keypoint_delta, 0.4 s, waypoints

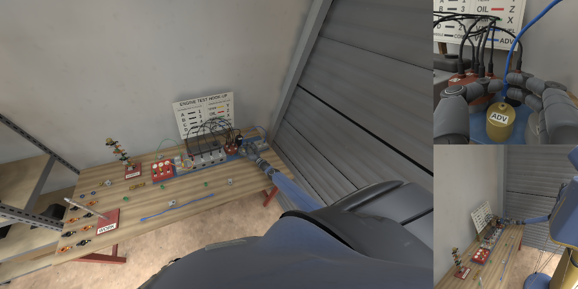R 210 907 788, -56 0 83, 83 -5 56, 4, tips 0 -15 159, 15 10 161, -15 13 160. Base. Camera 1011, 0 75 66, 100 0 0

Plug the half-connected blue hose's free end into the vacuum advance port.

R502512498504499504497502499t500512493i500489493m500491495 B500500500
